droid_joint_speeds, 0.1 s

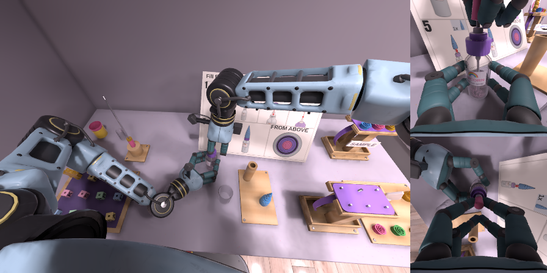R joints 110 2 -110 89 -69 72 -104, 409 66 133, 0 1 -100, 100 7 0, 6, tips 18 -10 129, 19 12 130, -19 6 130, -19 -4 130. L joints 64 50 -130 126 -57 -72 -151, 406 86 47, 89 -44 -15, -44 -90 0, 33, tips 18 24 131, 19 -25 131, -19 -26 131, -19 25 130. Torso joints 625. Base. Head 17 52. Camera 122 22 559, 59 18 -79, 29 -96 0

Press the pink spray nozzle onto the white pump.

[0.04, 0.00, 0.04, 0.00, 0.03, 0.04, 0.01, 1.00, 0.000, 0.000, 0.000, 0.000, 0.000, 0.000, 0.000, 0.000, 0.000, 0.000, 0.000, 0.000, 0.00, 0.00, 0.00, 0.00, -0.01, -0.01, 0.00, 0.84, 0.001, 0.020, 0.013, -0.005, -0.035, 0.019, -0.005, -0.041, 0.030, -0.005, 0.035, 0.025, 0.001, 0.000, 0.000, 0.00, 0.00, 0.00]
